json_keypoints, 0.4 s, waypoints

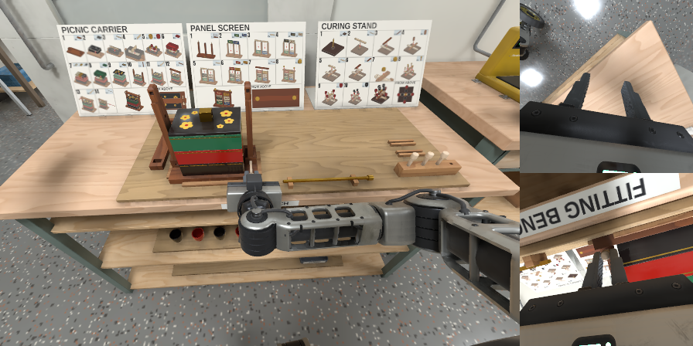R 493 -59 47, 93 -8 -35, 10 99 5, 13. L 518 490 133, 0 0 -100, 87 50 0, 52. Base. Head -10 46. Camera 119 -14 447, 68 -12 -72, -17 -98 0
{"right": {"points": [380.6, -49.4, 88.1, 491.0, -75.5, 45.7, 494.5, -42.4, 47.4]}, "left": {"points": [518.3, 489.8, 253.3, 548.8, 507.8, 133.2, 486.9, 471.9, 133.4]}, "base": [0.0, 0.0, 0.000], "head": [-0.175, 0.803]}

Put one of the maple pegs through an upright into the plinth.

{"right": {"points": [396.8, -52.0, 87.0, 508.0, -70.9, 44.9, 510.1, -51.1, 46.2]}, "left": {"points": [518.3, 489.6, 253.5, 548.8, 507.5, 133.4, 486.9, 471.6, 133.6]}, "base": [0.1, 0.0, 0.000], "head": [-0.176, 0.804]}
